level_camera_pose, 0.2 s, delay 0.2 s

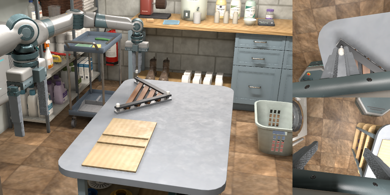R -314 491 1012, 0 100 0, 23 0 97, 128. L -47 733 2189, 0 100 -1, 98 0 -21, 17. Base. Camera 815, 0 38 92, 100 -1 0
R421623503500600500523500597128 L488683797500600499598500479017 B500500500

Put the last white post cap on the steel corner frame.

L489688798501600500598499479000
